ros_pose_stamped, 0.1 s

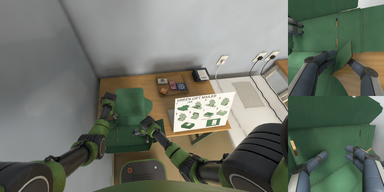R 356 15 34, 1 58 -82, 1 82 58, 44, tips 0 -30 144, 12 31 147, -12 31 147. L 460 182 67, -37 -24 -90, 12 95 -30, 20, tips 0 28 146, 12 -9 147, -12 -9 147. Base. Camera 95 -6 1023, 51 -5 -86, -10 -99 0
right_pose: {position: {x: 0.3558, y: 0.0150, z: 0.0343}, orientation: {x: 0.005, y: 0.953, z: 0.302, w: 0.001}}
right_gripper: {position: 0.0438}
right_thumb: {thumb_x: 0.0000, thumb_y: -0.0301, thumb_z: 0.1445}
right_index: {index_x: 0.0115, index_y: 0.0307, index_z: 0.1467}
right_middle: {middle_x: -0.0115, middle_y: 0.0308, middle_z: 0.1467}
left_pose: {position: {x: 0.4600, y: 0.1819, z: 0.0672}, orientation: {x: -0.087, y: -0.970, z: 0.137, w: 0.180}}
left_gripper: {position: 0.0201}
left_thumb: {thumb_x: 0.0000, thumb_y: 0.0279, thumb_z: 0.1461}
left_index: {index_x: 0.0115, index_y: -0.0094, index_z: 0.1470}
left_middle: {middle_x: -0.0115, middle_y: -0.0094, middle_z: 0.1470}
base: {forward: 0.0000, left: 0.0000, turn_left: 0.000}

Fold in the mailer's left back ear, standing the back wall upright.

right_pose: {position: {x: 0.3551, y: 0.0150, z: 0.0225}, orientation: {x: 0.003, y: 0.951, z: 0.309, w: 0.000}}
right_gripper: {position: 0.0777}
right_thumb: {thumb_x: 0.0000, thumb_y: -0.0630, thumb_z: 0.1446}
right_index: {index_x: 0.0115, index_y: 0.0307, index_z: 0.1470}
right_middle: {middle_x: -0.0115, middle_y: 0.0311, middle_z: 0.1468}
left_pose: {position: {x: 0.4610, y: 0.1690, z: 0.0695}, orientation: {x: -0.047, y: -0.973, z: 0.098, w: 0.205}}
left_gripper: {position: 0.0130}
left_thumb: {thumb_x: 0.0000, thumb_y: 0.0241, thumb_z: 0.1450}
left_index: {index_x: 0.0115, index_y: -0.0049, index_z: 0.1460}
left_middle: {middle_x: -0.0115, middle_y: -0.0049, middle_z: 0.1460}
